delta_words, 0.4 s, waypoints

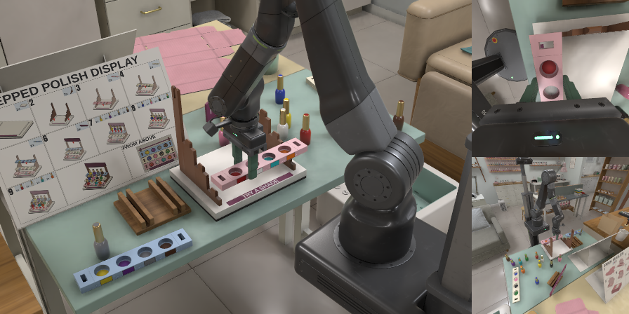R -5 827 1107, 0 100 0, -58 0 82, 48. Base. Camera 921, -2 58 81, 100 3 0

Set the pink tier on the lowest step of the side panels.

R left 15 down 9 tipaway 0 close 8 B500500500
